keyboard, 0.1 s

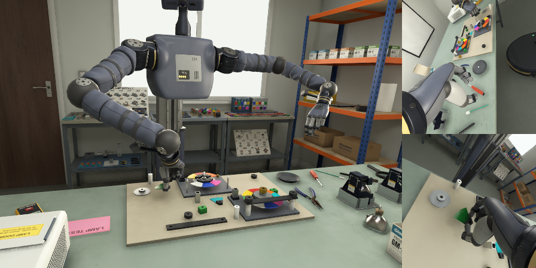R -103 398 798, -1 100 -1, 2 1 100, 10, tips 18 28 106, 18 64 108, 6 44 69, -9 41 61, -21 40 55. L 519 257 1124, 0 100 0, 67 0 74, 34, tips 15 -22 125, 23 -71 125, 7 -72 125, -9 -40 66, -21 -39 59. Base. Camera 444, 1 24 97, 100 -3 0

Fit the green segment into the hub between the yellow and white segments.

R> d5 r7 w4 q3 x2
